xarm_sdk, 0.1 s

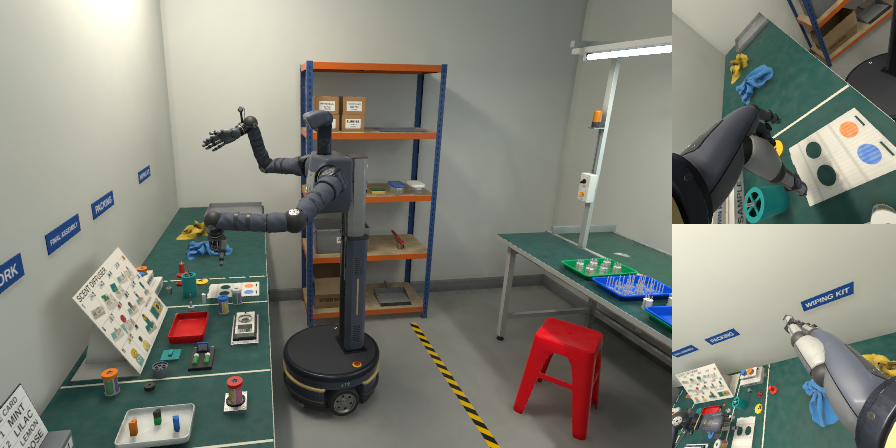R 517 -223 1360, 32 80 -52, 90 -42 -10, 29, tips 55 104 74, 26 141 100, 4 153 102, -18 145 98, -40 121 88. L 565 270 944, 0 0 -100, 14 99 0, 72, tips 15 12 123, 15 -105 124, 6 -44 74, -10 -40 66, -22 -39 60. Base. Camera 630 2073 1620, -28 -92 -29, -96 29 2
right.set_servo_cartesian([517.1, -222.7, 1360.3, -169.4, -58.4, 56.0])
right.set_gripper_position(253)
right.move_thumb(55.3, 103.6, 74.4)
right.move_index(26.3, 141.2, 99.9)
right.move_middle(4.1, 153.0, 102.3)
right.move_ring(-17.8, 144.9, 97.6)
right.move_little(-39.6, 121.1, 87.7)
left.set_servo_cartesian([564.8, 269.8, 944.3, 179.9, 0.0, 171.7])
left.set_gripper_position(637)
left.move_thumb(15.1, 12.3, 123.0)
left.move_index(15.1, -105.4, 123.7)
left.move_middle(6.0, -43.9, 74.3)
left.move_ring(-9.8, -40.2, 66.4)
left.move_little(-21.5, -38.7, 60.0)
base.move(0.0, 0.0, 0.0)

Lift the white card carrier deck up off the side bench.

right.set_servo_cartesian([516.3, -213.8, 1349.9, -171.6, -57.6, 59.4])
right.set_gripper_position(255)
right.move_thumb(55.7, 103.9, 73.5)
right.move_index(26.5, 143.8, 96.5)
right.move_middle(4.0, 153.1, 102.2)
right.move_ring(-17.9, 145.0, 97.5)
right.move_little(-39.8, 122.3, 85.0)
left.set_servo_cartesian([563.9, 261.6, 937.2, 179.9, 0.0, 171.7])
left.set_gripper_position(610)
left.move_thumb(15.1, 10.3, 124.0)
left.move_index(15.1, -99.4, 125.7)
left.move_middle(6.1, -43.9, 74.1)
left.move_ring(-9.9, -40.4, 66.4)
left.move_little(-21.3, -38.7, 59.9)
